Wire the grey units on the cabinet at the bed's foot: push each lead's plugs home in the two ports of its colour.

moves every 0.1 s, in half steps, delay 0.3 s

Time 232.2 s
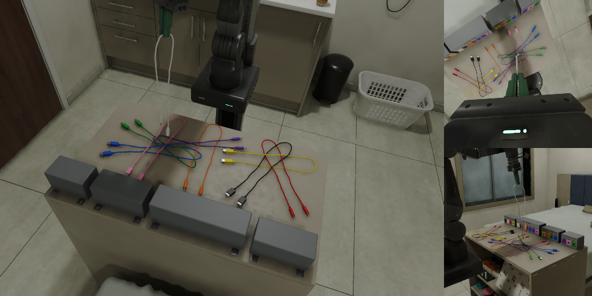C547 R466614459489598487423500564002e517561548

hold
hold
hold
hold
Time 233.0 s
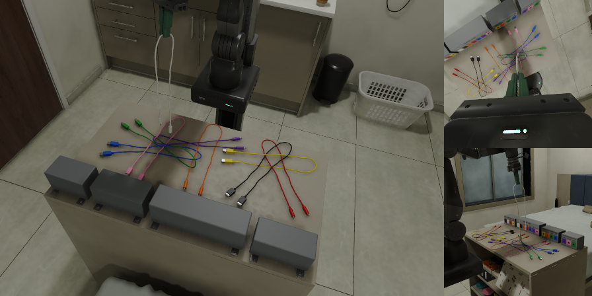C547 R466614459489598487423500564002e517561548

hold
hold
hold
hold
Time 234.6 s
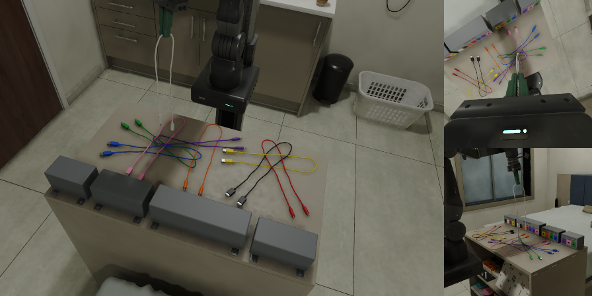C547 R466614459489598487423500564002e517561548

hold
R505500495500502500500
R511500491500506500500
R520498481501510498500
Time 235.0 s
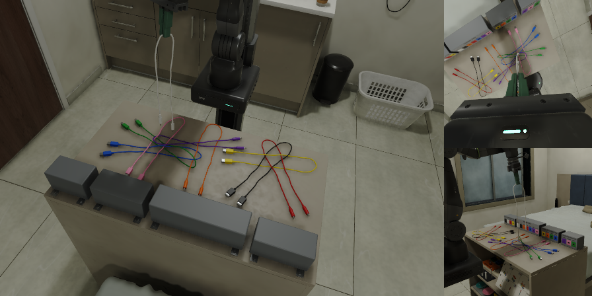C547 R466614459489598487423500564002e517561548

R530498473501514496500
R540500461501518496500
R546500453501524496500
R555500443500528494500
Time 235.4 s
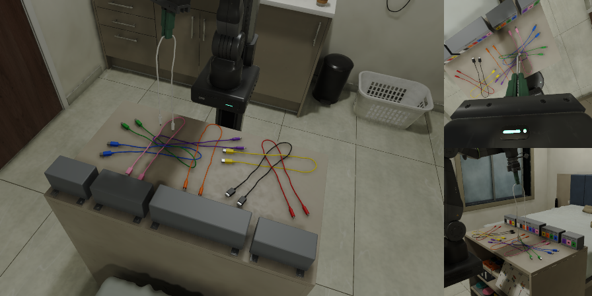C547 R469614456489599487426500567002e517561546

R566500433498532491500
R578500422496538491500
R584500413496542491500
R595502404494544490500
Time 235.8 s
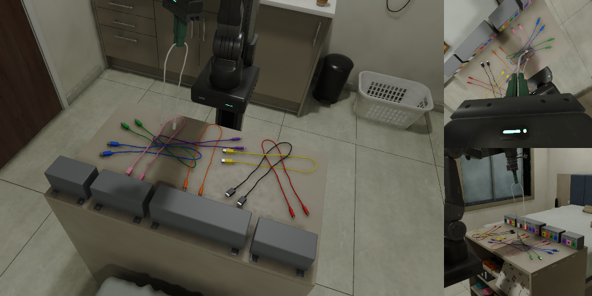C547 R479614446490599490439502579002e516561538

R601506395492544490500
R604508394490544491500
R601510397490544491500
R592512407490540491500
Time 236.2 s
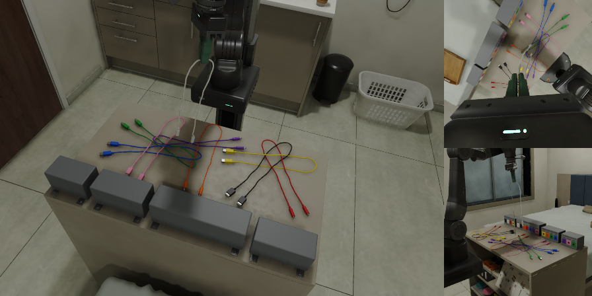C547 R498615426494599490467507594002e518565523

R582514415489536493500
R572516426491530495500
R563516436493526496500
R552514446492520498500
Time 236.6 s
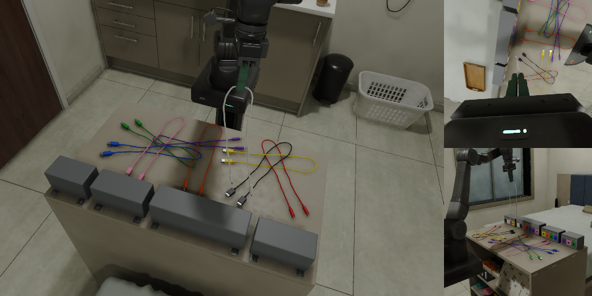C547 R520617403496599486500514599002e526572503

R543514456494516498500
R536514468497512497500
R528516481498506499500
R525522499498502499500
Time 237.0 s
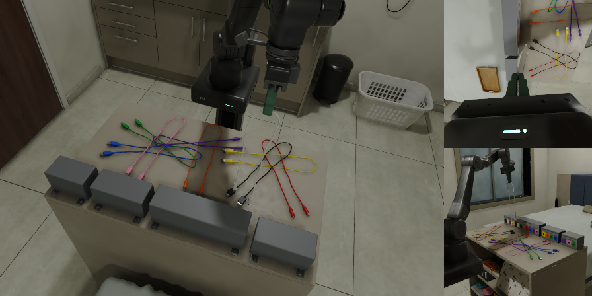C547 R535621388495598481520519596002e533581490

R525530515
R526540532
R532552542502500501500
R540564552504500499500
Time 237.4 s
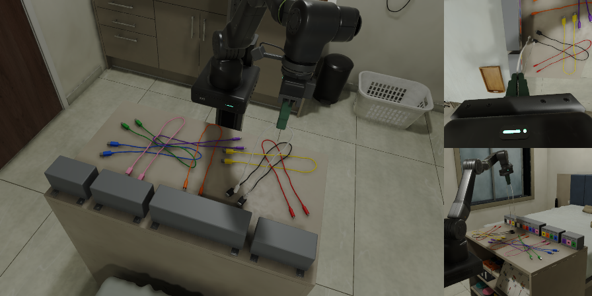C547 R542626383494598480526521594002e537585485

R548576561
R553586571505500497500
R556592576507500498500
R558598576509500498500
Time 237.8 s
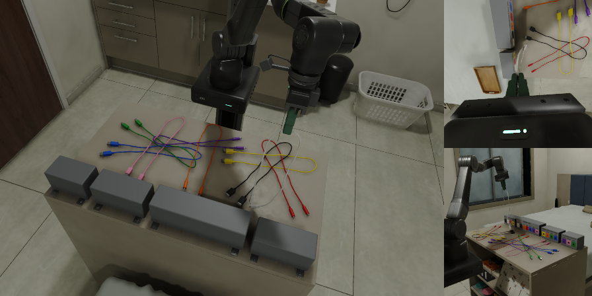C547 R550638391495598481526519595002e539580493

R560598577511500497500
R560596577512500495500
R559598579509500496500
R559598579509500496500
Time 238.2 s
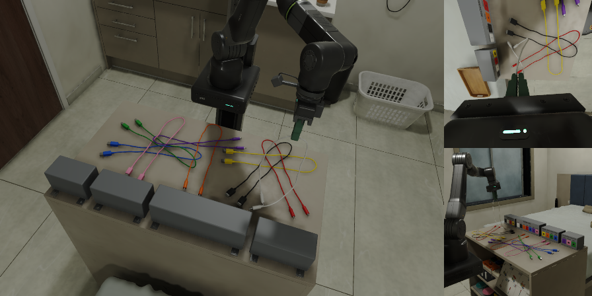C547 R563659407496599486526515595002e542576501

R562598577509500496500
R560598575509500498500
R558598576507500498500
R555592573505500497500
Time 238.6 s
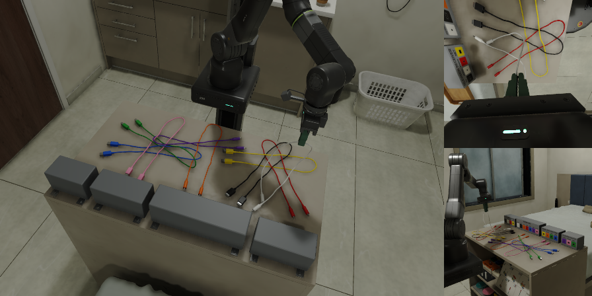C547 R577681424498600494527506596002e549577503

R552584566
R546574558502500499500
R538564550
R529550539
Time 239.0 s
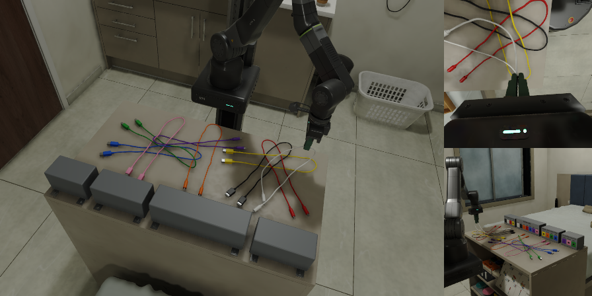C547 R590703440499600499527501596002e560582502

R523538531
R515524523
R508514515501500498520
R502506507
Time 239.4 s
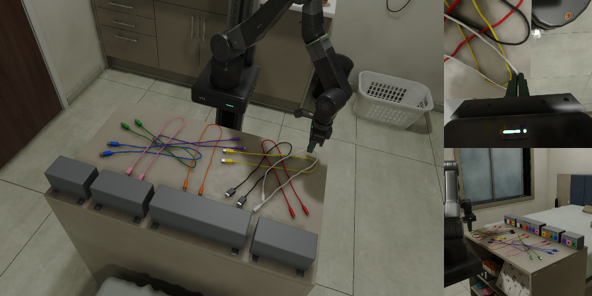C547 R599718451499600500527500596002e570588502

hold
hold
hold
hold
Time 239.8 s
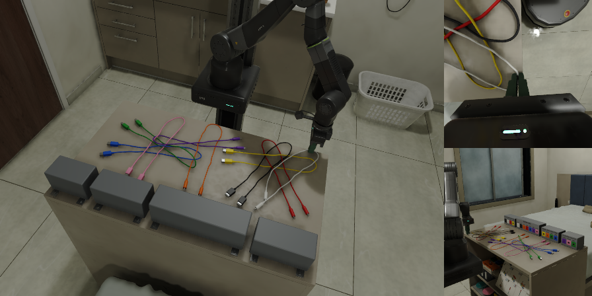C547 R602722454500600501527499596007e573589502

hold
hold
hold
R498498501
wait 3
R499470502500498500500
R498444499499492502500
R492434492499480502500
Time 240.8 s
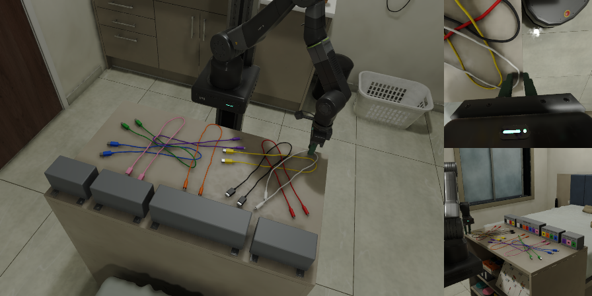C547 R601722454500600501527499596022e573589502

R487442478499468502503
R478464452501456504500
R469486431501444504500
R465498422498438506500
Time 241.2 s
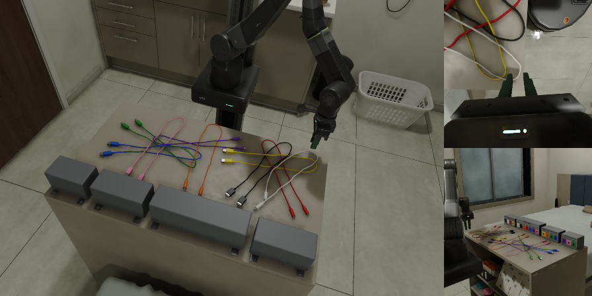C547 R601711452499600500516500599022e568584505

R464500426498436506500
R467500431498434506500
R469498431496434505500
R470498434495434503500
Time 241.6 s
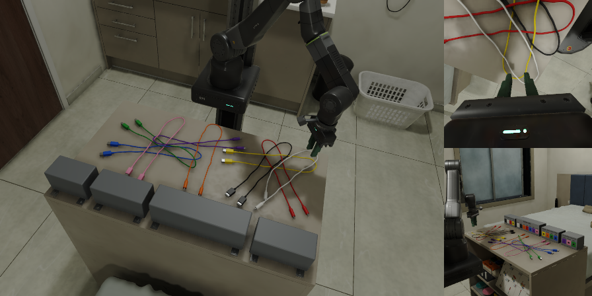C547 R594708437495600499473500596025e565586500

R470498436495434503500
R470500436495434505500
R470498434495434503500
R467498431493434502500
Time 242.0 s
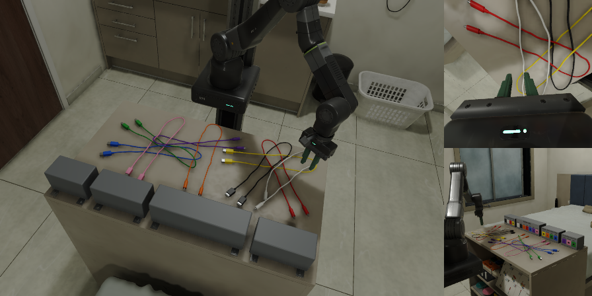C547 R587708422494600494429500571025e563590492

R466498428493434502500
R465500422494434500500
R464506420494438500500
R467508431494452500500
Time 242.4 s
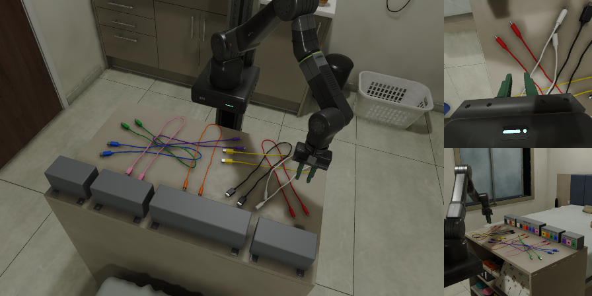C547 R581708406496599487404500527025e560594485

R475508448496466499500
R484506469498480499500
R492504483498492499500
R497500495
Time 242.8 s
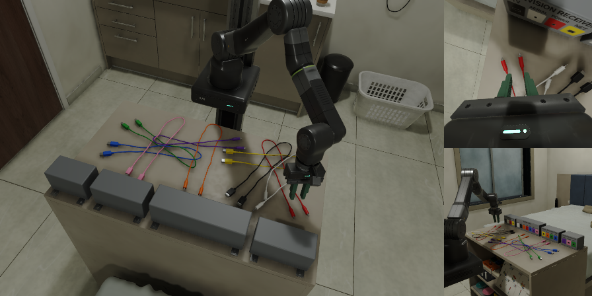C547 R573710390502599484401500486025e555600476

hold
hold
hold
R499498502500498500500
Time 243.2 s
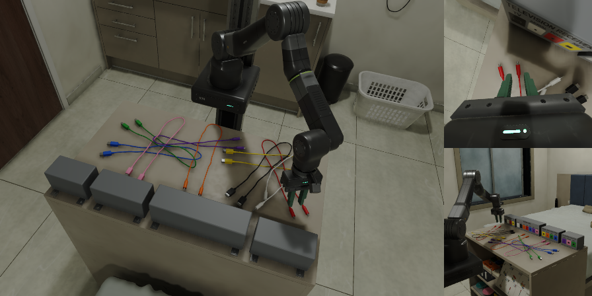C547 R572711386504598483402501480025e553603473

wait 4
R499498504
hold
R499496504
hold
hold
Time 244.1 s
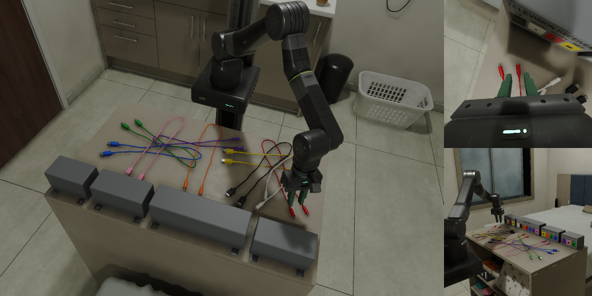C547 R572711386504599483402500479025e553603473

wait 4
R499518498
R498536491499498502500
R500538492
R501530496
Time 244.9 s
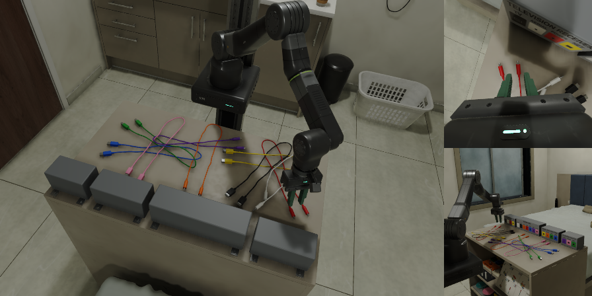C547 R572710386504599483402500479025e553603473

R499524498
R499520498
R500514500
R499510502
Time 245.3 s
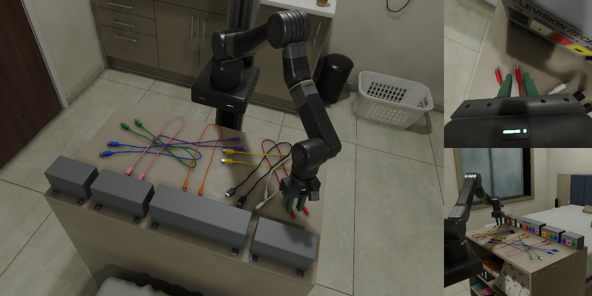C547 R572718384503599483402500478025e555608469

hold
hold
R499498502500500500475
hold
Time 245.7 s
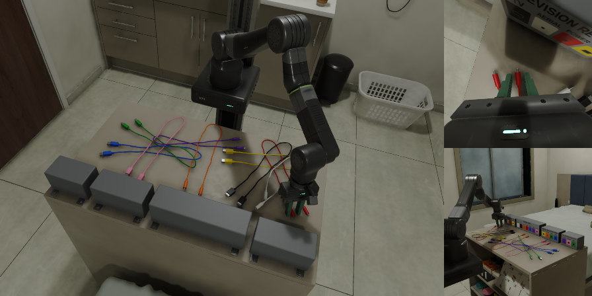C547 R572722384503599483402500478025e555611468

hold
hold
hold
hold
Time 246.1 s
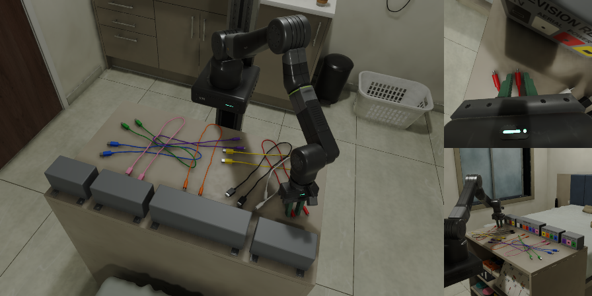C547 R572723384503599483402500478013e555611468

R496474501498506499500
R493450496498514499500
R483448485500532500500
R473462472502550501500
R461484462502556501500
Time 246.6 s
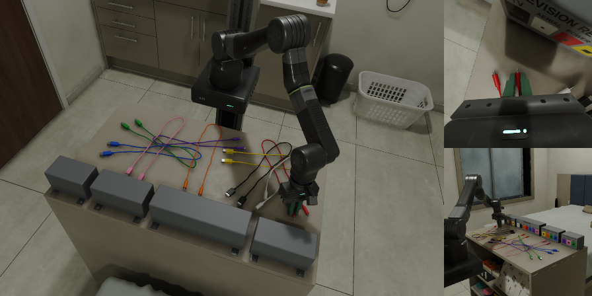C547 R572721383503598483402500480010e555610468

R455500459500554500500
R458508466498536499500
R466508474498516499500
R477504485
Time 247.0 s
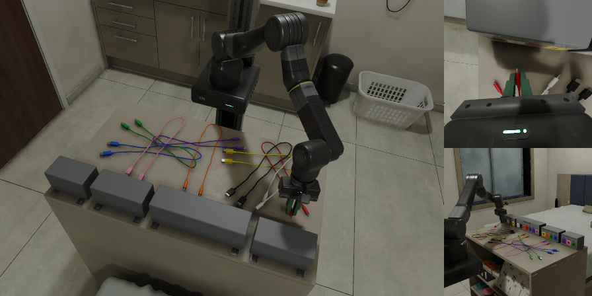C547 R567713378497599484401499513010e553610467

R489502495
R496500501
hold
hold
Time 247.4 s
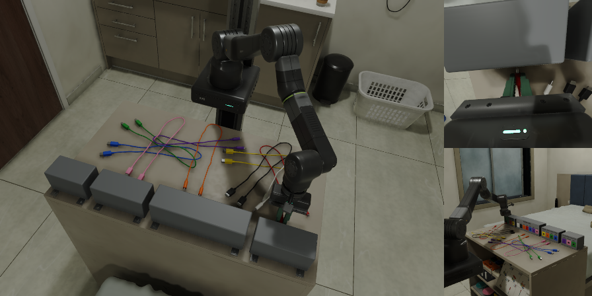C547 R559715371495599484405500530010e550616463

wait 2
R497498497
R494496490
R493498488
R494498490
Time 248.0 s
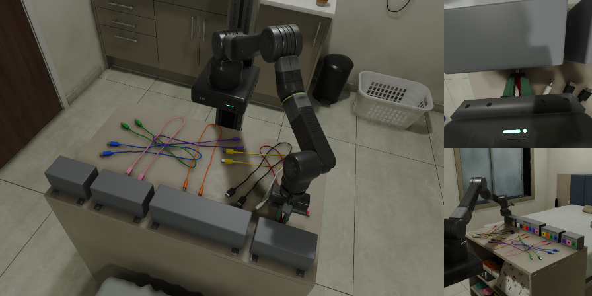C547 R559715371495599484405500530010e550616462

R498496493
R499496498
hold
hold
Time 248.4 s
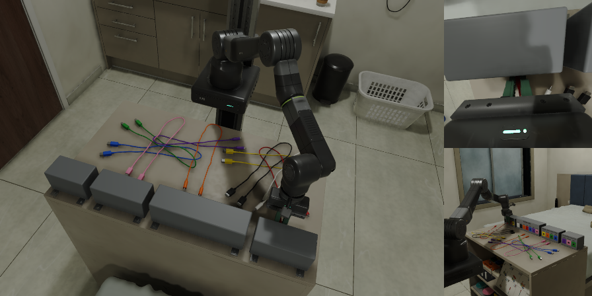C547 R558715368495599484405500530010e549618461

R494498486
R490498476
R491498479
R494498486498500501500
hold
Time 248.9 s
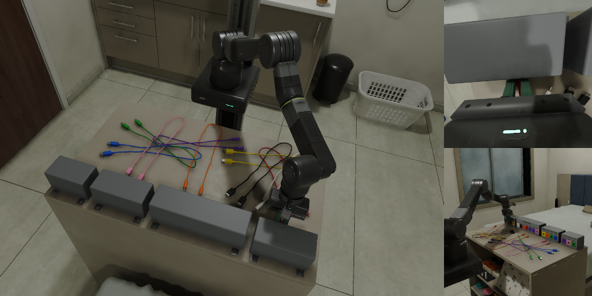C547 R557715367495599485405499530010e549620460

R497498489
R499498498
R500498506
R499498502
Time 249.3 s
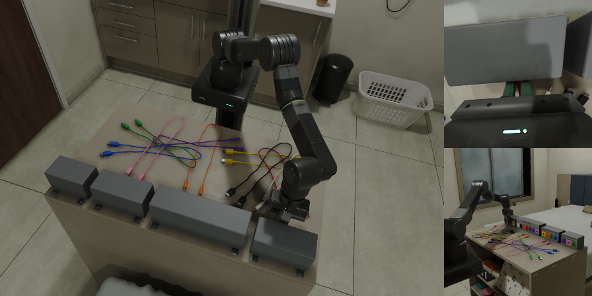C547 R557715367494599486405499530010e549622459

R497496497
R495496495
hold
hold
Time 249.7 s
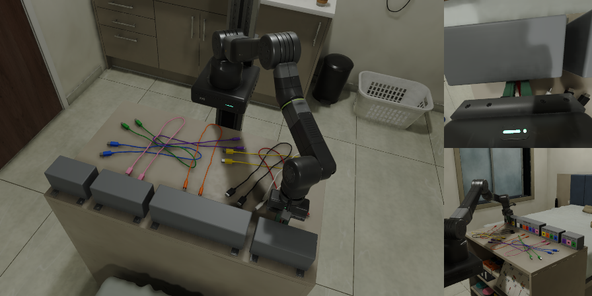C547 R557715367494599485405499530010e549620460

R499498498498500499512
R500498500
R499498502
hold
hold
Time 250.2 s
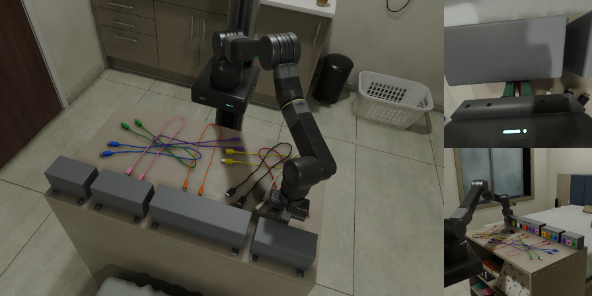C547 R557715367494599485405499530010e549621459

hold
hold
hold
R500476515
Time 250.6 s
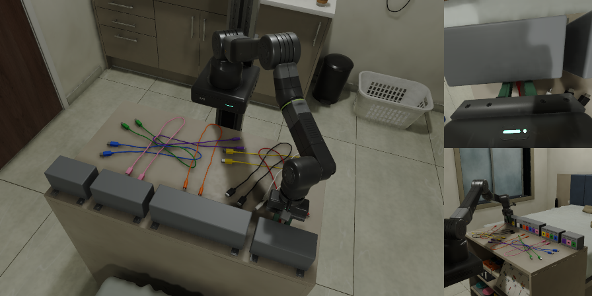C547 R557715366494599485405499530022e549620460

R498458529498502499500
R482460543498508499500
R460476553500514500512
R441488565500522500500
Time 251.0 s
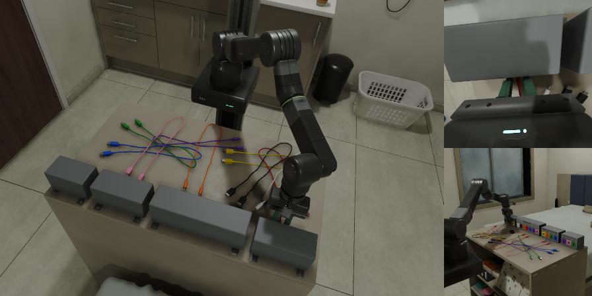C547 R557712368494599484405499530022e549618461

R428496572500530500500
R428502574500530500500
R434506567500528500500
R450508555500520500500
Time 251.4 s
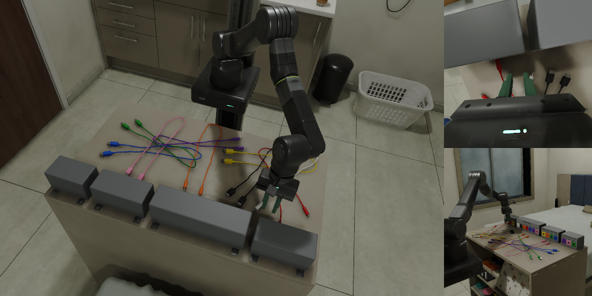C547 R548708381492598484410500543028e545605468

R464508542500512500500
R479506525500506500500
R490502514
R496500507
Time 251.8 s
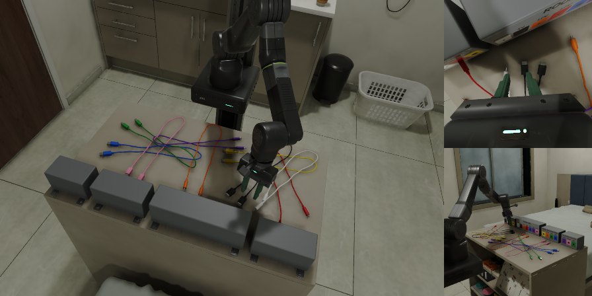C547 R535710394490598486419500559034e539595474

hold
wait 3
R497518497
R493536494
R493540494
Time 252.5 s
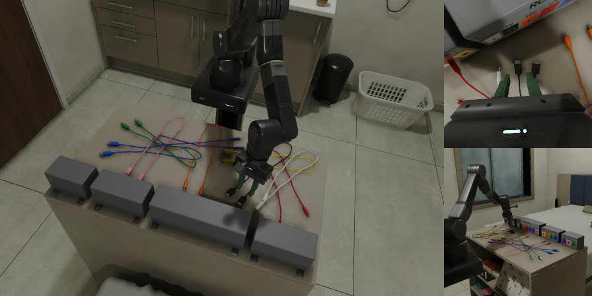C547 R533710396490598486420500560034e537594476

R495530496
R496524499
R496518499
R496516501
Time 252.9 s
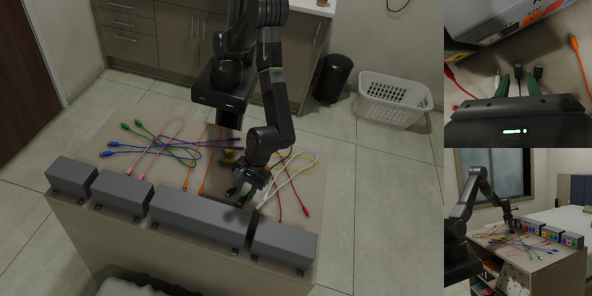C547 R532717395490598486420500560034e538598472

R498512501
hold
hold
R499498502500500500466
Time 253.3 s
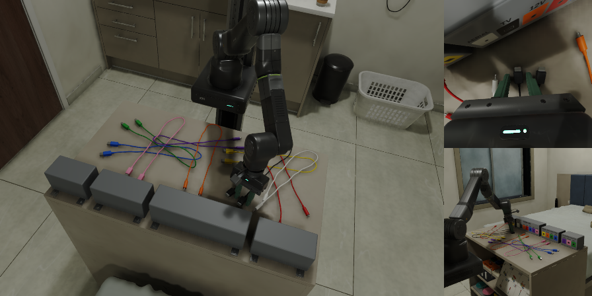C547 R531722394490598486420500560034e538601470

hold
hold
hold
hold
hold
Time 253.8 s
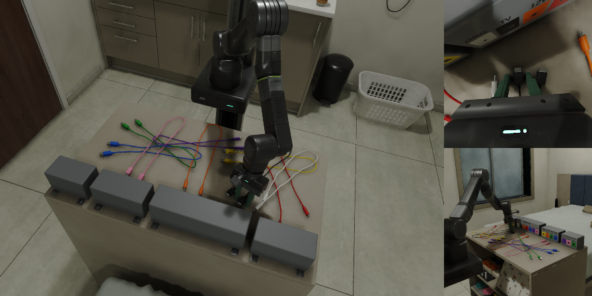C547 R531723394490598486420500560034e538601469

hold
hold
R499472502500498500500
R502444501500494500500
R512432495500484500500
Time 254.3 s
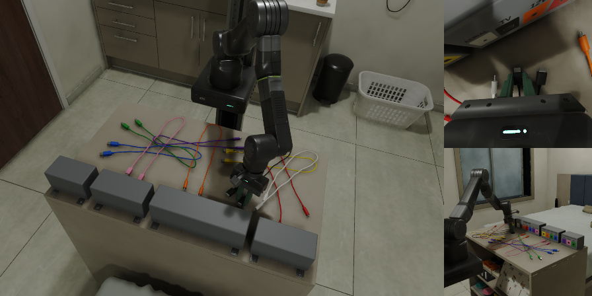C547 R531723394490598486420500560019e538601469

R529438485500474500500
R558460468500468500500
R583484456500464500500
R595496449500472500500
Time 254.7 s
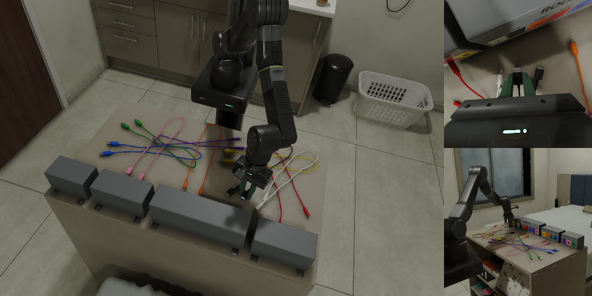C547 R534711393491598485415500553019e538596473

R597498448500484500500
R597500448498492499500
R595502447
R589506450
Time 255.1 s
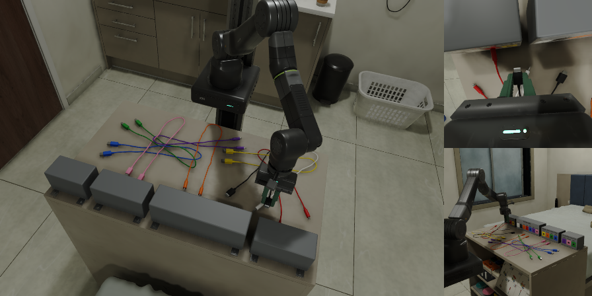C547 R552708382494599484405499532019e545601471

R575512454
R546522463
R520528472
R506522485
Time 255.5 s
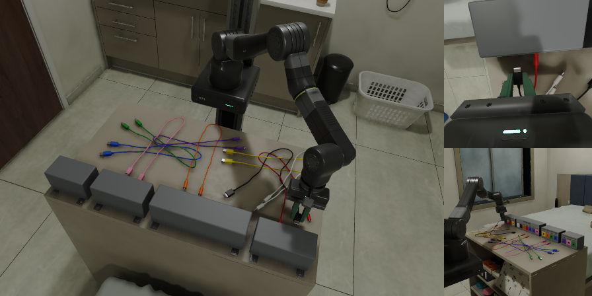C547 R573709371494598484405499530019e556615465

R500512494
hold
hold
R499498502
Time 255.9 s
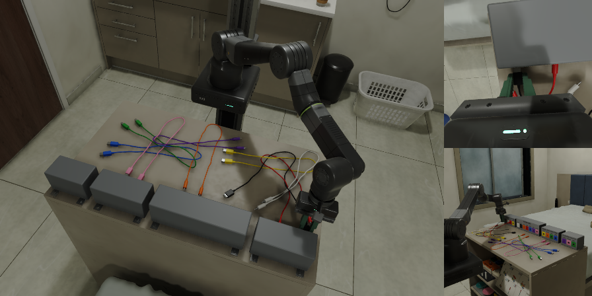C547 R578715365494598484405500530019e560627460

hold
hold
hold
R497498497
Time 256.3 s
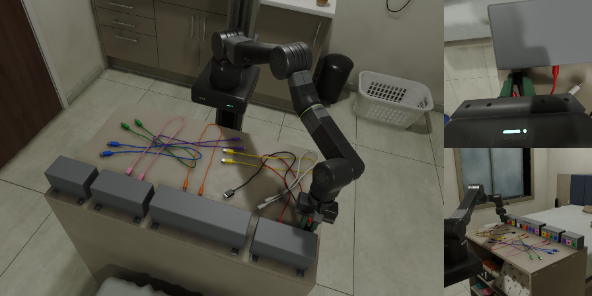C547 R578715365494598483405500530019e560628460

R496498491
R495498488501500498500
R494496490
R495500495500500500500
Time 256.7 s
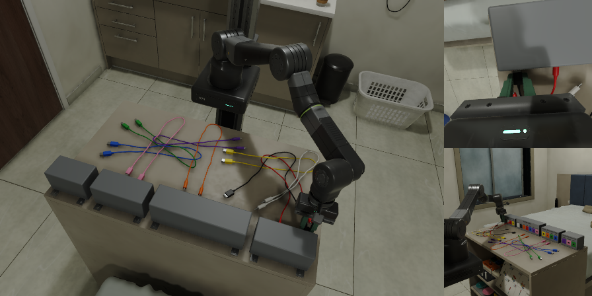C547 R577715364494598483405500530019e560629460

hold
R497500497
hold
R497500495
